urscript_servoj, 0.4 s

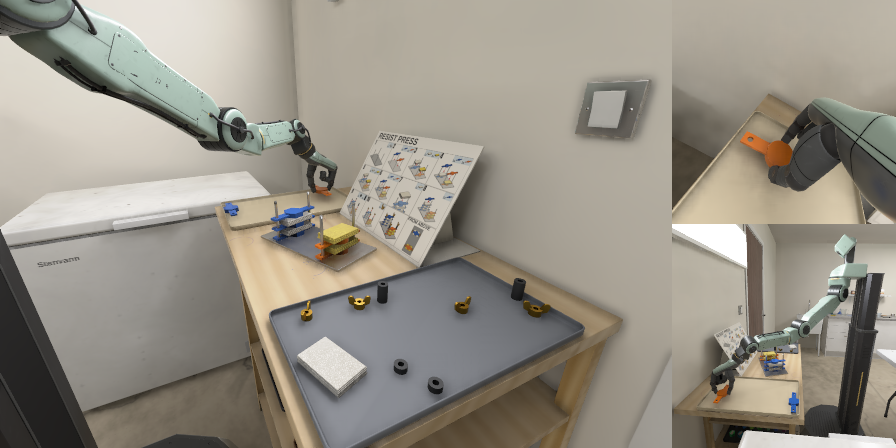R joints -43 53 36 -22 -57 53, 706 533 43, 0 18 -98, 100 0 0, 27, tips 20 24 148, 20 87 150, 8 53 77, -13 51 69. Torso joints 650. Base. Camera 247 -593 373, 39 84 -37, 90 -42 -2
servoj([-0.7544, 0.9336, 0.6333, -0.3754, -1.0003, 0.9225])
rq_move(196)
set_thumb([0.020, 0.024, 0.148])
set_index([0.020, 0.087, 0.150])
set_middle([0.008, 0.053, 0.077])
set_ring([-0.013, 0.051, 0.069])
set_torso([0.650])
set_base([0.000, 0.000, 0.0000])

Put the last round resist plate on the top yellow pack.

servoj([-0.7552, 0.9315, 0.6418, -0.3743, -1.0068, 0.9204])
rq_move(228)
set_thumb([0.022, 0.047, 0.144])
set_index([0.023, 0.064, 0.144])
set_middle([0.008, 0.054, 0.076])
set_ring([-0.013, 0.051, 0.067])
set_torso([0.696])
set_base([0.000, 0.000, 0.0001])
